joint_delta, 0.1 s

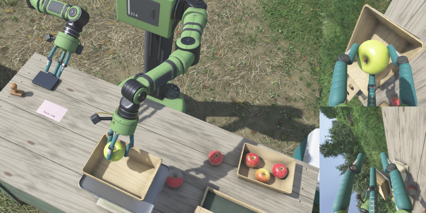R joints 88 47 -73 126 -141 90 147, 568 -161 338, 86 -3 -51, -49 -29 -82, 40. L joints 106 19 -101 41 -89 63 -9, 756 195 325, 59 -4 -80, -45 -84 -30, 66. Torso joints 732. Camera 1114 449 1318, -50 -16 -85, -40 91 6

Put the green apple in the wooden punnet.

R500501500501500501500500 L454488494478486451498494
